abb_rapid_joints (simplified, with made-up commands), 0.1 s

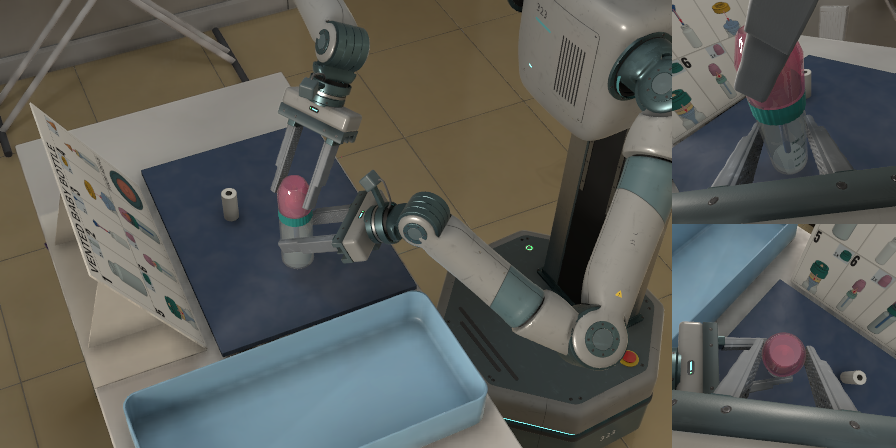R joints 106 18 -93 98 -102 72 59, 696 44 178, 48 22 -85, 42 -91 0, 57. L joints 46 31 -40 113 -127 59 7, 697 40 79, 57 -68 -46, -76 -65 1, 56. Torso joints 648. Base. Camera 1199 1147 1391, -32 -61 -73, -88 47 -1
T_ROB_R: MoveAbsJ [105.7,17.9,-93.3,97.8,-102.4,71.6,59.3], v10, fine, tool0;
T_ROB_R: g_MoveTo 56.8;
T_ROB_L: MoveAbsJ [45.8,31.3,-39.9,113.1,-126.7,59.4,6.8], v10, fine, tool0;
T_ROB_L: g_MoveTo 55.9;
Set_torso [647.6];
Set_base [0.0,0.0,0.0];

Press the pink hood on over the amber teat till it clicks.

T_ROB_R: MoveAbsJ [105.4,17.9,-93.2,97.4,-101.8,71.5,58.3], v20, fine, tool0;
T_ROB_R: g_MoveTo 85.8;
T_ROB_L: MoveAbsJ [45.7,31.4,-40.1,112.9,-126.9,59.3,6.4], v20, fine, tool0;
T_ROB_L: g_MoveTo 47.5;
Set_base [0.0,0.1,0.0];
